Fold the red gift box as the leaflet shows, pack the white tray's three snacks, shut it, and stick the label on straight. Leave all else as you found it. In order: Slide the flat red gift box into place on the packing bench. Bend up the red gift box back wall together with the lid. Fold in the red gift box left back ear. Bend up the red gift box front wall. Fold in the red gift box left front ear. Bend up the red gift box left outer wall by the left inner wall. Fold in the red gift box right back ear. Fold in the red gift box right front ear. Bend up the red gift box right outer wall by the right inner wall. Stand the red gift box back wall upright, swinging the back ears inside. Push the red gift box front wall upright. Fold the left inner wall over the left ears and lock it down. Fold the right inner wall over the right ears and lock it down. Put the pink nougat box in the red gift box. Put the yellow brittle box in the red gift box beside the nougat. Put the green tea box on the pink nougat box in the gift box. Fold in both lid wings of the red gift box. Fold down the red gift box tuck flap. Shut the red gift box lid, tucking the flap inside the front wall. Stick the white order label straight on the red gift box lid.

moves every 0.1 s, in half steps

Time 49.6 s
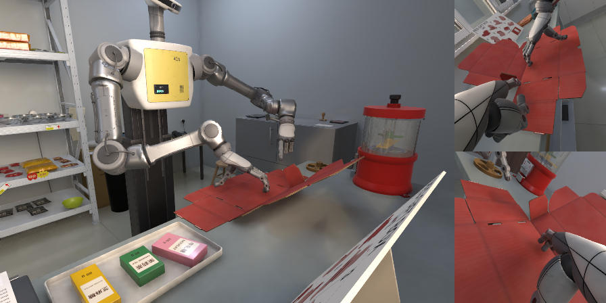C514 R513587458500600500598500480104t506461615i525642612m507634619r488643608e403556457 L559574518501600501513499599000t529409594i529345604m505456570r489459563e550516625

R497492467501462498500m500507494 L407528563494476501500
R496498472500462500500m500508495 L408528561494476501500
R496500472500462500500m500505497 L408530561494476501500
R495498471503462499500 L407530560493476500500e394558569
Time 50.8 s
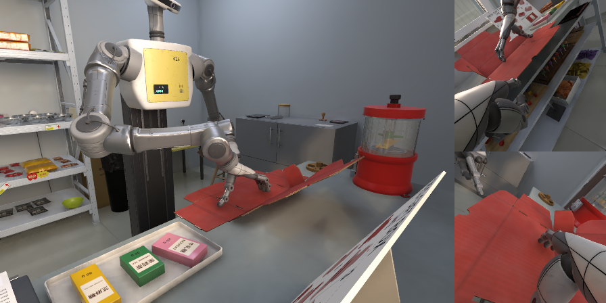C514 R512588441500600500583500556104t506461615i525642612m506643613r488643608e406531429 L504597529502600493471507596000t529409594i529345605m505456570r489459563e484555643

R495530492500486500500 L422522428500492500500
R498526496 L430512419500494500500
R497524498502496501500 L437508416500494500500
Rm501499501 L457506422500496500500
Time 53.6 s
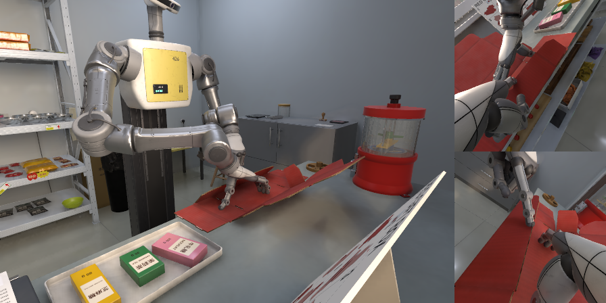C514 R512590440501600499579500561104t506460614i525642612m507643612r488643608e407530429 L505579486497599510466490594000t529409594i524339597m505456570r489459563e498566582

Rm500494504 L475494560484498495500i510505507
L475502586484498495500i510507508
R494524501t500502501 L492516596490500496500i508509510
L509524595494500499500i501508508
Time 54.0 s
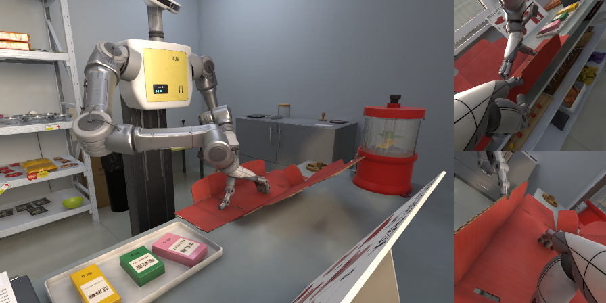C514 R512590440501600499579500561104t506460614i525642612m506643612r488643608e407530429 L502580504500600499466501594000t529409594i537348607m505456570r489459563e492567603

Rt500502502 L527526590496504500500i495502503
L552522572498514499500i493497497
L575520558498522499500i495495495
L584518550497524501500i497497497
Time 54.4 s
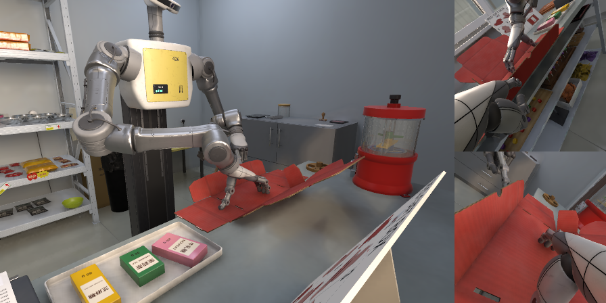C514 R512590440501600499579500561104t506460614i525642612m507643612r488643608e408530429 L514585519501600497477504597000t529409594i530346605m505456570r489459563e498560626

L586516551497526501500
Rm500493505 L583516551496526500500
L582516550496524500500
L574514543497522501500
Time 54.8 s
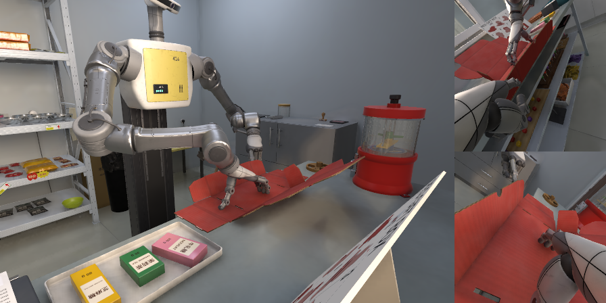C514 R512590440501600499579500561104t506460614i525642612m507643612r488643608e407530429 L529588528500600494493506600000t529409594i529345605m505456570r489459563e514543642

L559510534498518499500
L532506517
hold
L498500499500500500500
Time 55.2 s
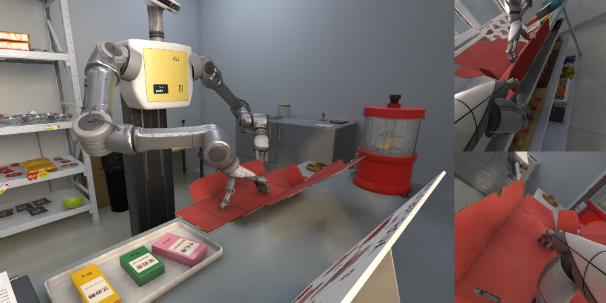C514 R512590440501600499579500561104t506460614i525642612m507643612r488643608e407530429 L537590533500600493501507600000t529409594i529345605m505456570r489459563e521534646

Rt500503502
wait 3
L499500497
hold
Rt500503503m500492505
L499500497
hold
hold
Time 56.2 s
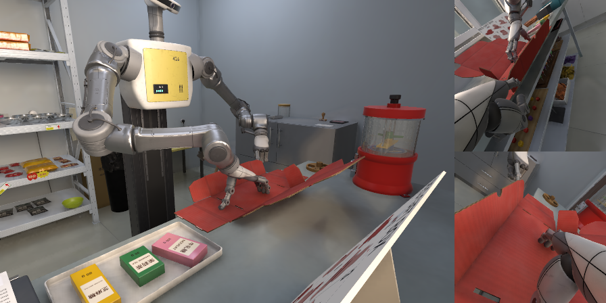C514 R512590440501600499579500561104t506460614i525642612m506643612r488643608e407530429 L537590532500600493501507600000t529409594i529345605m505456570r489459563e521534646

L509490489503502499500
Rm500492506 L521478473507508500500
L533472462509514501500
L539468456510518499500i500499499
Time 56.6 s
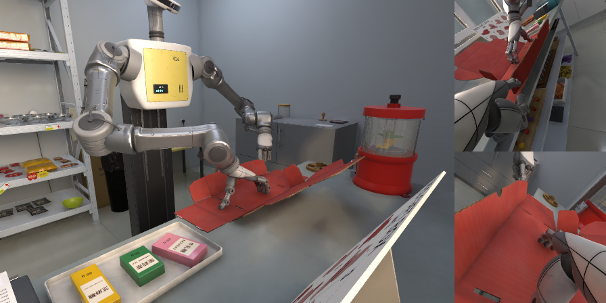C514 R512590440501600499579500561104t506460614i525642612m506643612r488643608e407530429 L540587529500600496505504600000t529409594i529346605m505456570r489459563e530531640

L538468450513520498500i500498498
L533470443513522498500i499497496
L524476435513524498500i498497495
Rt500504503 L514484431514526497500
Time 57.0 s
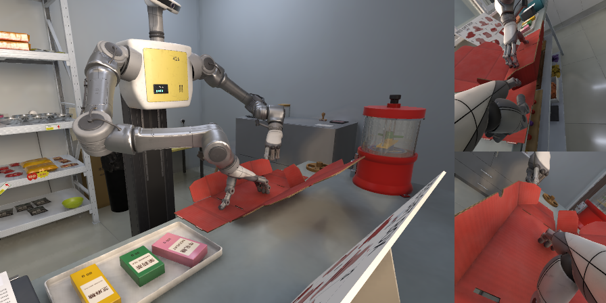C514 R512590440501600499579500561104t506460614i525642612m507643612r488643608e407530429 L548581517502600506523494597000t529409594i529345604m505456570r489459563e544525624

L503492431515526495500i498497497
L493498432518526494500i499501502
L477498441520524491500i500504505
L466498453522524490500i502505507
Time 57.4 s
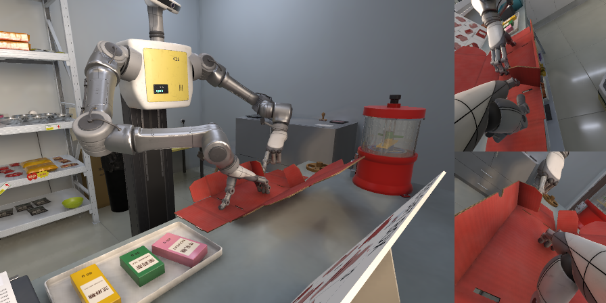C514 R512590440501600499579500561104t506460614i525642612m507643612r488643608e407530429 L548580505507598516539483590000t529409594i527344603m505456570r489459563e551524603

L459496468523522489500i505504505
Rm500491505 L458496481522520488500i506502502
L469496493515514491500i506499498
Li503496494
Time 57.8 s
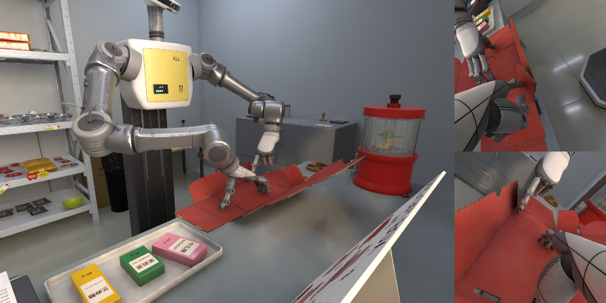C514 R512590440501600499579500561104t506460614i525642612m507643612r488643608e407530429 L540579500519593530550464579000t529409594i532348608m505456570r489459563e553524590

Rt500504504 Li500495493
Rm500491506 Li495494492
Li492495494
L499500497i492499499
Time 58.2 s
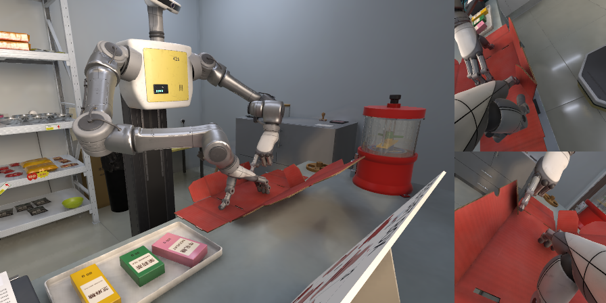C514 R512590440501600499579500561104t506460614i525642612m507643612r488643608e407530429 L540579500519593530550464578000t529409594i529342600m505456570r489459563e553523589

Li495503505
Li501504505
Li508506507
Li510504505
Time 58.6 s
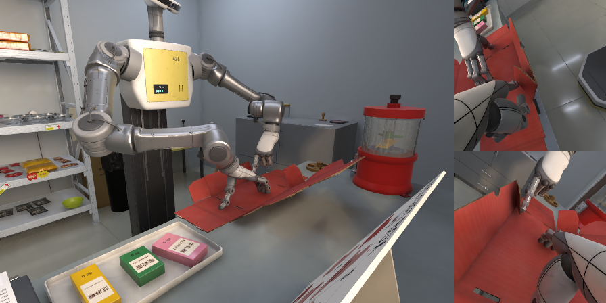C514 R512590440501600499579500561104t506460614i525642612m507643612r488643608e407530429 L540579500519593530550464579000t529409594i525347607m505456570r489459563e553523589

Rt500505504 Li511497495
Rm500490506 Li510497495
L498500499500502500500i505496495
Li498496495
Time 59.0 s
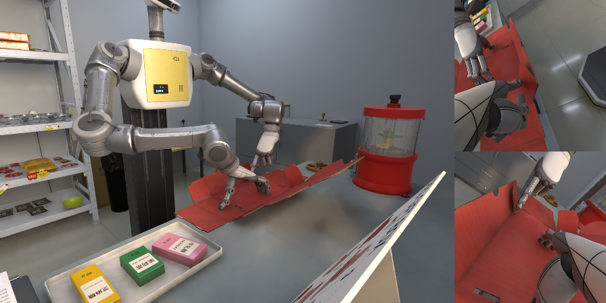C514 R512590440501600499579500561104t506460614i525642612m507643612r488643608e407530429 L540579500519593530551464578000t529409594i536347607m505456570r489459563e553523589

Li490495494
L500500500i490495494
L510502504496496502500i490496494
L531502510486486508500i494496494
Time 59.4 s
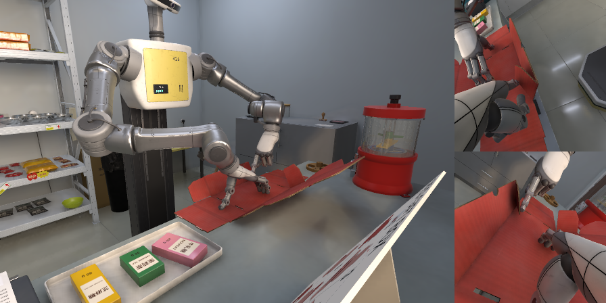C514 R512590440501600499579500561104t506460614i525642612m507643612r488643608e407530429 L541579500519594529550465579000t529409594i524342601m505456570r489459563e553523590

L545504523477478511500i500496494
L545504537474474512500i506497496
L531504552474472512500i507500500
L517504564476470509500i505502502
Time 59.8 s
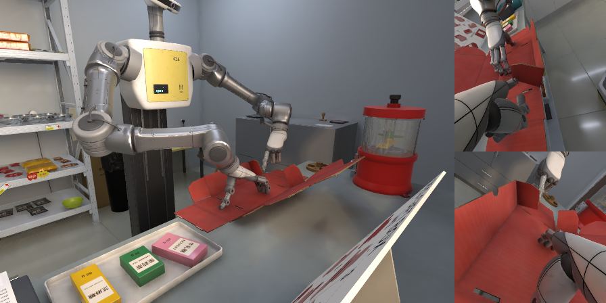C514 R512590440501600499579500561104t506460614i525642612m507643612r488643608e407530429 L549580507506599514537484592000t529409594i527340599m505456570r489459563e550524608

Rm500490507 L499510570478468505500i502501502
L485518570479468504500
Rt500505505 L475524567479468504500e423528605
L471526567479468504500i500501501
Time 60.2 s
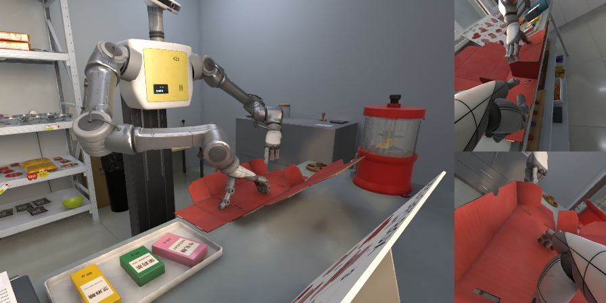C514 R512590440501600499579500561104t506460614i525642612m506643612r488643608e407530429 L547583521501600499514501599000t529409594i529342601m505456570r489459563e538527632

L471528567478468501500i500502502
L473530563478468501500i500503503
L476542554478468501500
Rt500506505 L484564537478468498500
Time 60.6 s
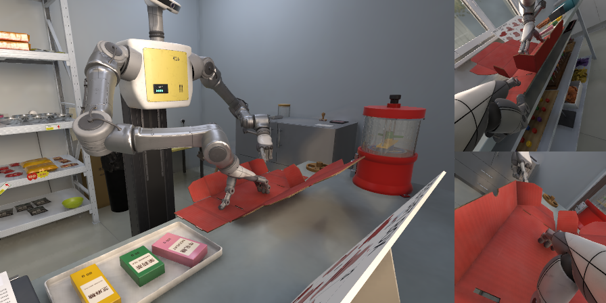C514 R512590440501600499579500561104t506460614i525642612m506643612r488643608e407530429 L542589534502598483491517598000t529409594i529345604m505456570r489459563e516534650

L494580522477468495500
L499586509477470495500
Rm500489506 L506570490483474494500
L518538464491482495500
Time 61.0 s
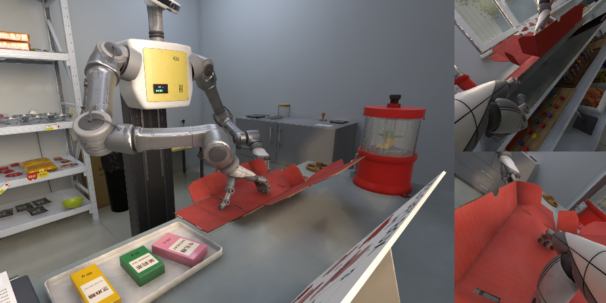C514 R512590440501600499579500561104t506460614i525642612m506643612r488643608e407530429 L542605536509594468472533590000t529409594i529345604m505456570r489459563e491548649

L527498453497494498500
Rm501489505 L532462463500510500500
L531440477500520500500
L529432476500526500500e618436511
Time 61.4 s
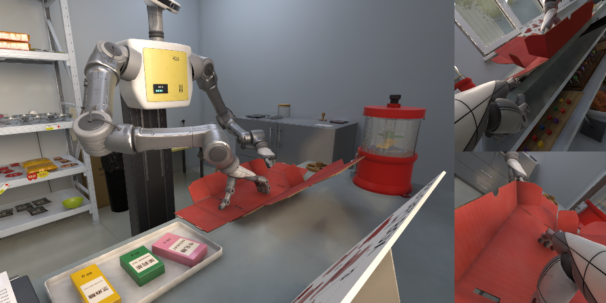C514 R512590440501600499579500561104t506460614i525642612m506643612r488643608e408530429 L548601529510594467474534590000t529409594i529346605m505456570r489459563e502547645

L525430466502530501500
L524430458506534501500i500499500
L520432456512534500500i500500501
L513434456516534501500i501499499
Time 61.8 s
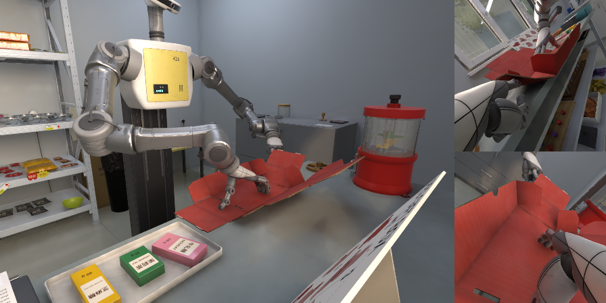C514 R512590440501600498579500561104t506460614i525642612m507643611r488643608e407530429 L554586521502595470497530595000t529409594i528347607m505456570r489459563e529530642

Rm500490506 L507438455521534501500i502497495
Rm500490507 L501442453522534499500i502496495
L493448454523532498500i502496495
L486456451524530496500i501496494
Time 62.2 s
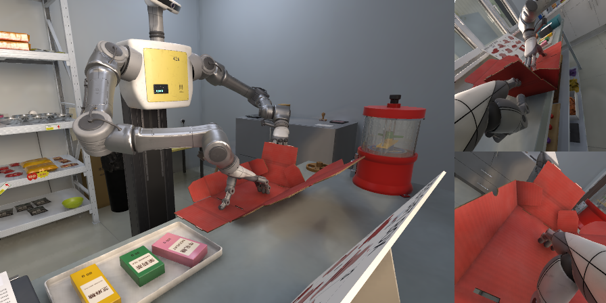C514 R512590440501600498579500561104t506460614i525642612m507643612r488643608e407530429 L554575514498598483518517597000t529409594i529345605m505456570r489459563e549514629

Rm500489507 L479464450522526495500
Rt501507506 L473472453519518495500i500498496
L484472473514508497500i500499499
L510462511507498500500i499503505
